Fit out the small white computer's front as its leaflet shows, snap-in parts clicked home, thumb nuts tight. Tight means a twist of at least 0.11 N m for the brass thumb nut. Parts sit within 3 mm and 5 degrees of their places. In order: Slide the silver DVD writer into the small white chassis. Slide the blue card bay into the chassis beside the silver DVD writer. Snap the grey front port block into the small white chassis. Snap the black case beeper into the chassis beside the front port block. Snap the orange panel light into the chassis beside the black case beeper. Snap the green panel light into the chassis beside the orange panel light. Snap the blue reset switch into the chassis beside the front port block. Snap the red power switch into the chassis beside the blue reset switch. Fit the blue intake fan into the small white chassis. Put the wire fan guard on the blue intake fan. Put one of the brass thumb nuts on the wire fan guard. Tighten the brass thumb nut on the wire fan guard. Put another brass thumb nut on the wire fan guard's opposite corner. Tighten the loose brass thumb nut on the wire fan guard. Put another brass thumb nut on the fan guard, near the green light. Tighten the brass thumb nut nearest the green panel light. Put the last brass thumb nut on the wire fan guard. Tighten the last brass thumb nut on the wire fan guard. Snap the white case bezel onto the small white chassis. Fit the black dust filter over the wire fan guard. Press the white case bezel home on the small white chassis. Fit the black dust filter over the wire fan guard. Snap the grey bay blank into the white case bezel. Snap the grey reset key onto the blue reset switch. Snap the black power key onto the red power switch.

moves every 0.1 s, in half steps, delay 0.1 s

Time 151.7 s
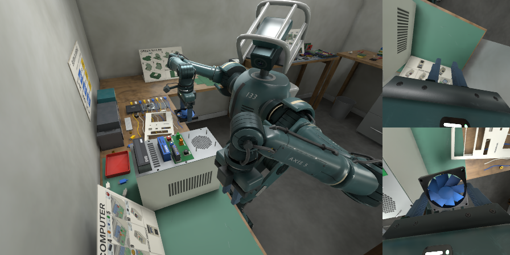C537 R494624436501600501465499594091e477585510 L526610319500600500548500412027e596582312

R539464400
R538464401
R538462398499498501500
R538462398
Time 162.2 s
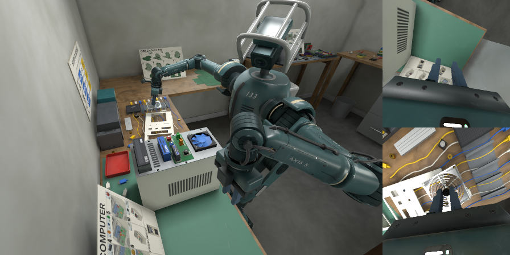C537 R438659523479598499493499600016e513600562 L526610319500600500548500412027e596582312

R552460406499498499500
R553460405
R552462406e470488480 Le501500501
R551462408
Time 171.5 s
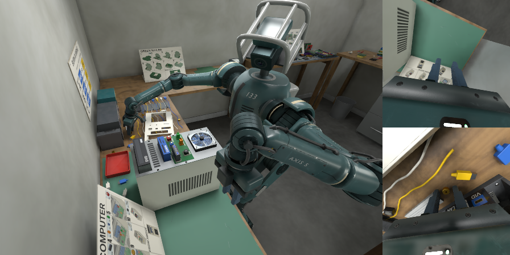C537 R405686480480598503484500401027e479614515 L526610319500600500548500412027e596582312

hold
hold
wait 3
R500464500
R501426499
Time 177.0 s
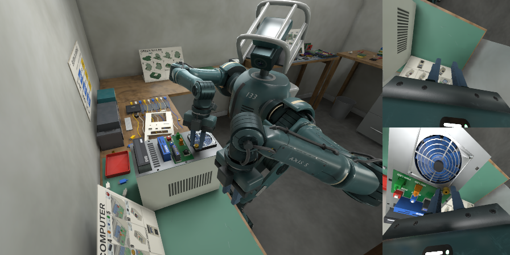C537 R504621380491598480592500460023e485581460 L526610319500600500548500412027e596582312

R499504501510500495500
R499504501518500492500
R500504500522500491500
R503502500521500492500
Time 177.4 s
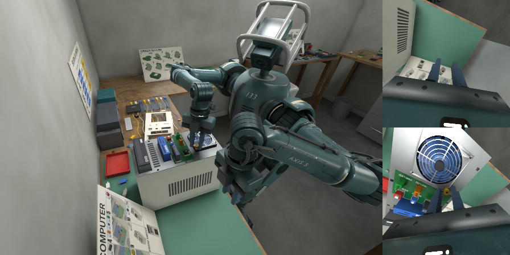C537 R504622380495599489592500460023e486581457 L526610319500600500548500412027e596582312

R501502501517500494500
R500500503511500494500
hold
R500500500
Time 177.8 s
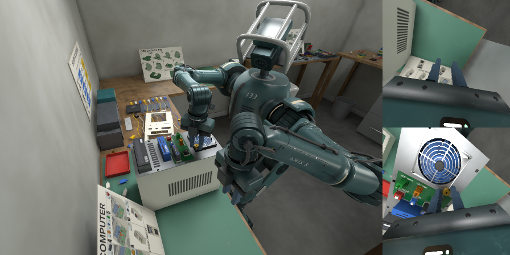C537 R504622380500600500592499460023e490581452 L526610319500600500548500412027e596582312

R500500500500500500487
hold
hold
hold
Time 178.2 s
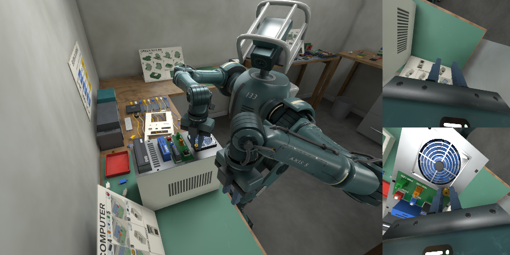C537 R504622380501600500592499460016e490581452 L526610319500600500548500412027e596582312

hold
R499500499500500503494
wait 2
R497500500500546500500
R497500500500592500500
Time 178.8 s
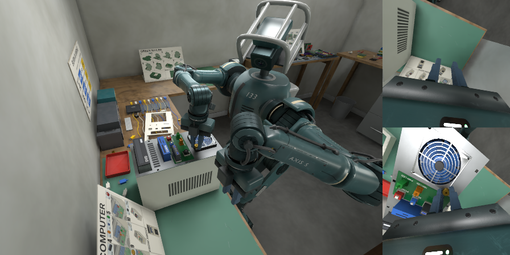C537 R504622380500600500592500460015e490581452 L526610319500600500548500412027e596582312

R497500500500614500500
R499502499500616500500
R499502499500618500500
R499502499500616500500
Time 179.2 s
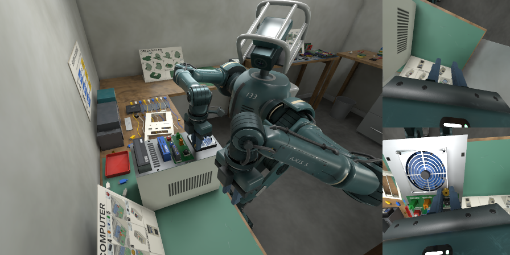C537 R504622380500600500543500410015e490579452 L526610319500600500548500412027e596582312

R499502499500616500500
R499502499500616500500
R499502499499616501500
R499502499499616501500
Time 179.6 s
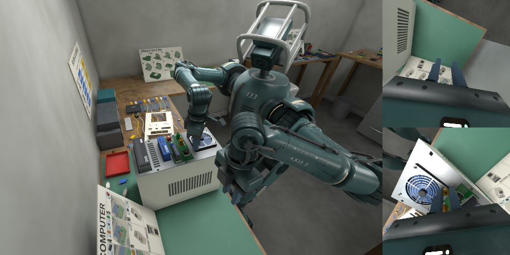C537 R504622380500600500463500407015e491577453 L526610319500600500548500412027e596582312

R499502499500616500500e507478504
R499502499500618500500
R499502499499618501500
R497502497499616501500
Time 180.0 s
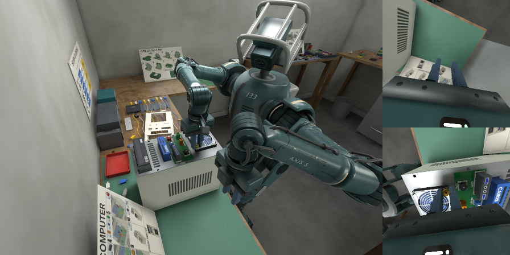C537 R504622380500600500406500465015e492573453 L526610319500600500548500412027e596582312

R497502497500616500500
R496502499500616500500
R497502500500616500500
R497502500500616500500
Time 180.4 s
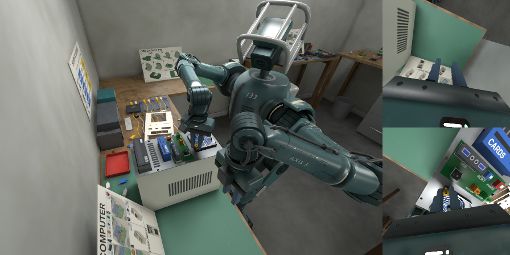C537 R504622380500600500410500544015e493569454 L526610319500600500548500412027e596582312

R497502500501616501500
R497502500501618501500
R497502500501618501500
R497502500501616501500e520470499
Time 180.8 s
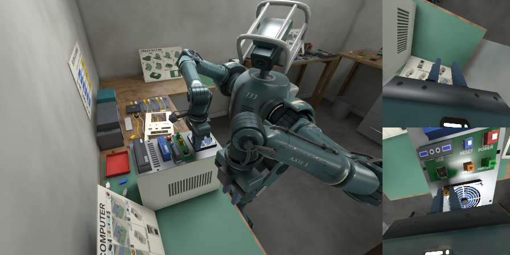C537 R504622380500600500472500596015e496565454 L526610319500600500548500412027e596582312

R497502500500616500500
R497502500500616500500
R497502500501616501500
R496502502501610501500
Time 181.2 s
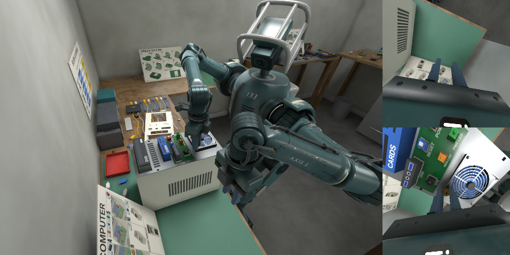C537 R505622380501600499551500586015e499559454 L526610319500600500548500412027e596582312

R496502502501572501500
hold
hold
hold
